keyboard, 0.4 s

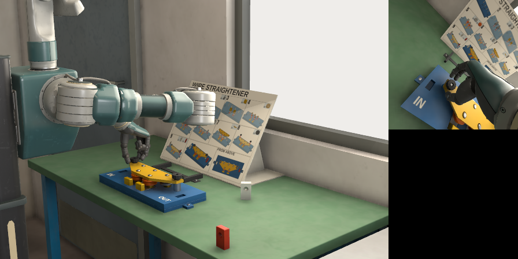R -205 523 1810, -1 100 0, 68 0 73, 39, tips 14 19 124, 24 74 125, 6 74 125, -10 41 64, -22 40 57. Base. Camera 602, 0 23 97, 100 2 0

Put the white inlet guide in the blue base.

> r6 ring 0 0 1 little 1 0 1 B 0 0 0.1
